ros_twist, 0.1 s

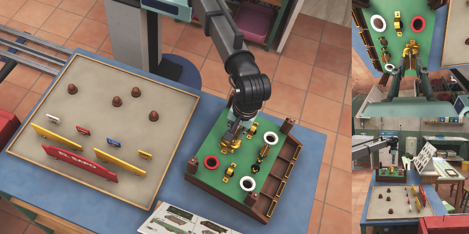R 485 -652 202, 0 0 -100, -99 13 0, 23. Base. Camera 468 -1203 1147, -16 48 -86, 93 37 4

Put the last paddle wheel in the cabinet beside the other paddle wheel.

twist: {linear: {x: 0.215, y: -0.072, z: -0.119}, angular: {x: 0.00, y: 0.00, z: 0.00}}
gripper: {position: 0.013}
cmd_vel: {linear: {x: 0.000, y: 0.000}, angular: {z: 0.00}}
